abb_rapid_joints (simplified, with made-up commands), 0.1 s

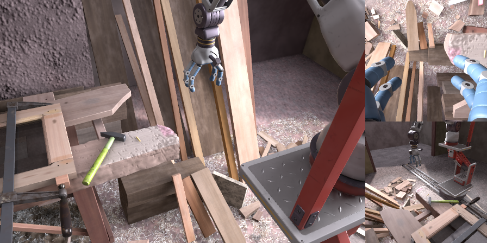R joints -7 48 100 -1 32 -85, 776 64 227, -1 -1 -100, -5 100 -1, 89, tips 18 -55 147, 18 50 147, -18 50 147, -18 -50 147. Torso joints 532. Base. Camera -66 549 819, 70 -34 -63, -41 -91 5
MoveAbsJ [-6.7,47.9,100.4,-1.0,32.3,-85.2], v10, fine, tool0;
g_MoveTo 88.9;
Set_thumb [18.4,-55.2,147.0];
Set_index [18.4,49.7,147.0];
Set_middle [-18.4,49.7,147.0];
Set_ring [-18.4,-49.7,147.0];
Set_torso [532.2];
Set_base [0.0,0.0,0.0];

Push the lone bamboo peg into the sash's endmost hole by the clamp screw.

MoveAbsJ [-12.1,51.2,98.5,-0.1,30.4,-81.9], v400, fine, tool0;
g_MoveTo 72.9;
Set_thumb [18.4,-47.6,146.9];
Set_index [18.4,38.7,139.9];
Set_middle [-18.4,38.6,139.9];
Set_ring [-18.4,-38.7,139.9];
Set_base [0.0,-0.1,0.0];
